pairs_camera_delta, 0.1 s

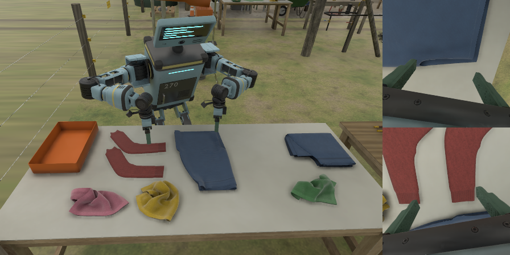R -232 41 1301, -1 82 58, -20 -57 80, 110. L 150 -21 1400, -1 81 58, 15 -58 80, 110. Base. Camera 931, 1 -81 -58

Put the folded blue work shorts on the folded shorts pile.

R: position x=+0 y=+0 z=+0 rotation rx=+0.0 ry=+0.0 rz=+0.0 | L: position x=+0 y=+0 z=+0 | base forward=+1 left=+34 turn_left=-3.9
